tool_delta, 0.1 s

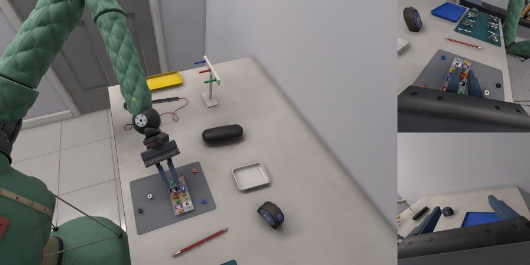R 138 475 -101, 73 15 67, 66 11 -74, 110. L -89 649 298, 38 53 -76, -89 0 -45, 18. Camera 710, -1 80 60, 100 1 0

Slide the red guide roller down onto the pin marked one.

R501499499500500500500 L499501503500500500500
